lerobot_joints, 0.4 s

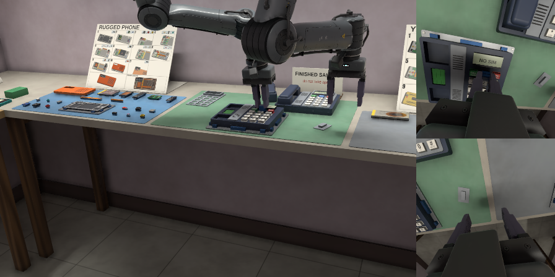R joints -22 -12 25 116 -34 -92 5, 272 -310 100, 0 0 -100, 0 -100 0, 71. L joints 31 9 -74 82 -66 -59 137, 315 -44 56, 9 -7 -99, 0 -100 7, 17. Torso joints 574. Base. Camera -986 -480 494, 83 41 -38, 42 -91 -6
{"right_j1.pos": -21.8, "right_j2.pos": -12.4, "right_j3.pos": 25.1, "right_j4.pos": 116.5, "right_j5.pos": -33.5, "right_j6.pos": -91.7, "right_j7.pos": 5.4, "right_grip.pos": 76, "left_j1.pos": 30.7, "left_j2.pos": 9.1, "left_j3.pos": -74.2, "left_j4.pos": 81.9, "left_j5.pos": -66.2, "left_j6.pos": -58.8, "left_j7.pos": 137.3, "left_grip.pos": 18, "t1.pos": 573.7, "forward.pos": 0.0, "left.pos": 0.0, "turn_left.pos": 0.0}

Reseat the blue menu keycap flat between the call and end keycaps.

{"right_j1.pos": -21.8, "right_j2.pos": -12.4, "right_j3.pos": 25.1, "right_j4.pos": 116.5, "right_j5.pos": -33.5, "right_j6.pos": -91.7, "right_j7.pos": 5.4, "right_grip.pos": 76, "left_j1.pos": 31.0, "left_j2.pos": 6.7, "left_j3.pos": -72.9, "left_j4.pos": 77.4, "left_j5.pos": -69.2, "left_j6.pos": -58.2, "left_j7.pos": 137.6, "left_grip.pos": 14, "t1.pos": 573.7, "forward.pos": 0.0, "left.pos": 0.1, "turn_left.pos": 0.0}
